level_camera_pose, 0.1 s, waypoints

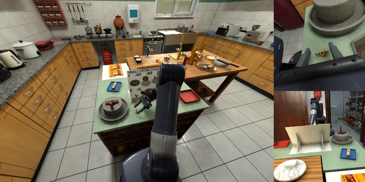R 0 607 451, -72 62 -31, -36 5 93, 58. Base. Head -20 42. Camera 656, 0 67 74, 100 0 0
R500652363428562469464505593058 B500500500 E500500

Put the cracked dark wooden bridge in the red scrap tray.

R490632365429567480470496595058 E501500
